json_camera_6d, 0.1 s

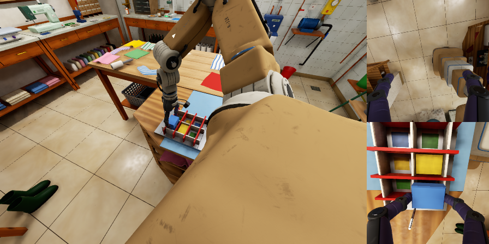R -56 -14 623, 0 64 77, -41 70 -59, 57, tips 0 -37 146, 0 37 147. L -441 306 38, 0 64 77, 50 -66 55, 126, tips 0 75 146, 0 -74 147. Base. Head -60 50. Camera 565, 0 -64 -77
{"right": {"position": [-0.056, -0.014, 0.623], "rotation": [0.912, 0.316, -0.261, -0.410, 0.698, -0.587], "gripper": 0.057, "thumb": [0.000, -0.037, 0.146], "index": [0.000, 0.037, 0.147]}, "left": {"position": [-0.441, 0.306, 0.038], "rotation": [-0.866, -0.385, 0.320, 0.501, -0.665, 0.555], "gripper": 0.126, "thumb": [0.000, 0.075, 0.146], "index": [0.000, -0.074, 0.147]}, "base": [0.000, 0.000, 0.000], "head": [-1.045, 0.874]}

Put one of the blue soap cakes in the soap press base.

{"right": {"position": [-0.054, -0.012, 0.624], "rotation": [0.914, 0.310, -0.262, -0.406, 0.700, -0.587], "gripper": 0.043, "thumb": [0.000, -0.028, 0.144], "index": [0.000, 0.023, 0.145]}, "left": {"position": [-0.441, 0.306, 0.038], "rotation": [-0.866, -0.385, 0.321, 0.501, -0.665, 0.554], "gripper": 0.126, "thumb": [0.000, 0.075, 0.146], "index": [0.000, -0.074, 0.147]}, "base": [0.000, 0.000, 0.000], "head": [-1.044, 0.874]}
